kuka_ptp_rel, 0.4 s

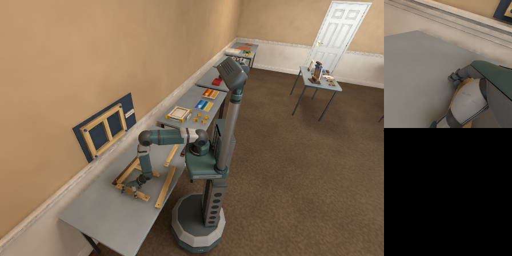R joints -6 78 103 -49 37, 582 84 23, 23 39 -89, 92 -39 6, 96, tips 15 -12 123, 22 106 124, 5 107 125. Torso joints 786. Base. Camera 206 870 1268, -8 -79 -61, -100 7 4

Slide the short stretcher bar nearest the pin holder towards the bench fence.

PTP_REL {A1 2.53, A2 -1.13, A3 2.62, A4 -0.10, A5 -3.85}
